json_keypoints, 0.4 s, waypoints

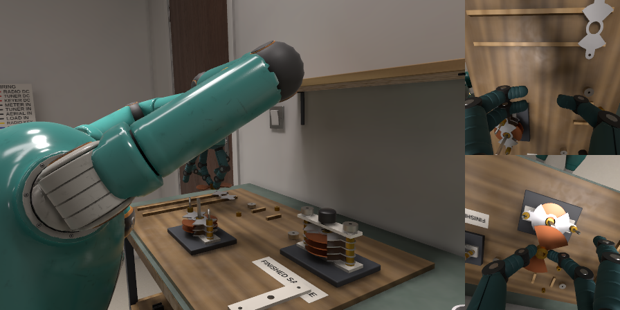R 385 11 157, 1 1 -100, -33 94 1, 49, tips 0 -17 145, 12 84 142, -12 14 147. L 464 204 133, -6 0 -100, 100 -4 -6, 40, tips 0 29 129, 12 -28 131, -12 -28 131. Base. Camera 40 -736 346, 47 87 -15, 87 -48 -4
{"right": {"points": [384.2, 10.0, 276.8, 396.4, -21.2, 156.5, 373.3, 43.9, 157.1], "thumb": [0.0, -17.1, 144.9], "index": [11.5, 84.5, 141.9], "middle": [-11.5, 13.7, 147.0]}, "left": {"points": [471.3, 204.1, 252.6, 493.8, 202.5, 131.0, 434.1, 204.9, 134.6], "thumb": [0.0, 28.9, 129.5], "index": [11.5, -28.1, 130.8], "middle": [-11.5, -28.1, 130.7]}, "base": [0.0, 0.0, 0.000]}

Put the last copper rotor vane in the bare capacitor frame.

{"right": {"points": [345.1, 16.0, 268.4, 359.4, -7.3, 148.4, 330.9, 40.1, 148.5], "thumb": [0.0, -12.4, 143.3], "index": [11.5, 84.4, 142.0], "middle": [-11.5, 8.1, 145.1]}, "left": {"points": [528.2, 269.6, 223.2, 555.7, 269.1, 102.5, 495.2, 270.2, 103.9], "thumb": [0.0, 28.8, 129.5], "index": [11.5, -28.5, 130.7], "middle": [-11.5, -28.3, 130.6]}, "base": [-0.8, 0.3, 0.000]}
